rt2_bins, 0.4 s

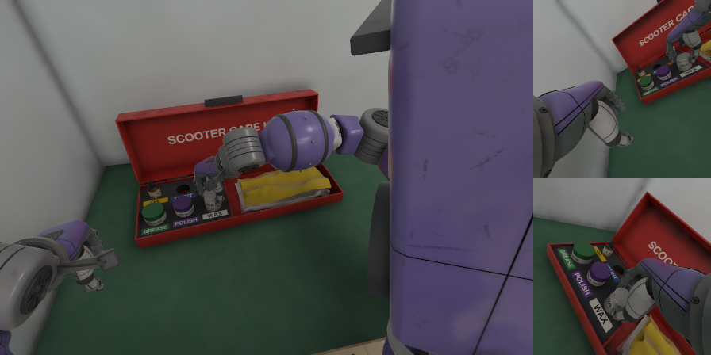R 610 26 63, 4 2 -100, 99 16 5, 33, tips 15 21 124, 24 69 125, 7 69 125, -10 43 56. L 509 285 142, 9 -2 -100, -98 17 -9, 43, tips 14 -17 124, 21 -76 125, 4 -76 125, -13 -77 122. Base. Camera 163 197 550, 58 -45 -68, -61 -79 0

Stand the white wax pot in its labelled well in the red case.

0 128 128 120 128 128 128 206 128 128 128 128 128 128 128 128 128 128 128 128 128 128 128 128 128 128 140 128 128 128 128 128 128 128 128 128 128 128 128 128 128 128
